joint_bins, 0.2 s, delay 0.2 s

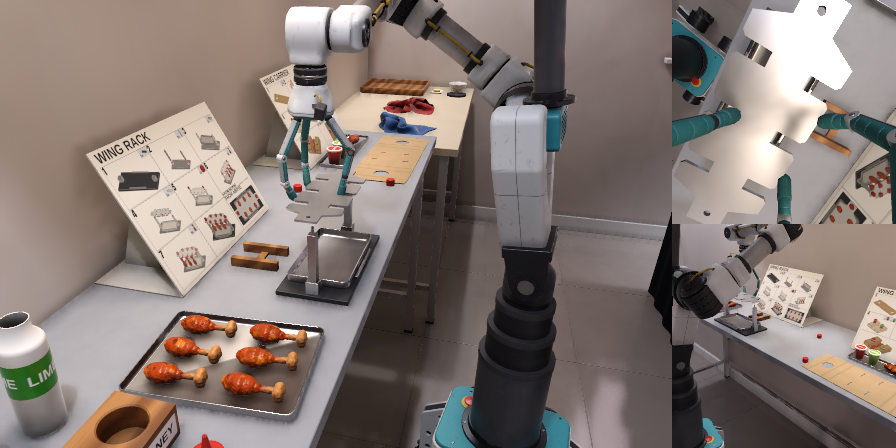R joints 133 2 -92 106 123 -80 91, 411 183 1014, 0 1 -100, 99 17 0, 85, tips 0 -56 199, 38 23 199, -40 23 199. Torso joints 243. Base. Camera -52 1040 1399, 39 -81 -43, -90 -43 0

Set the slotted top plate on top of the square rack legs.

128 128 128 128 128 128 128 102 128 128 128 128 128 128 128 128 128 128 128 128 128
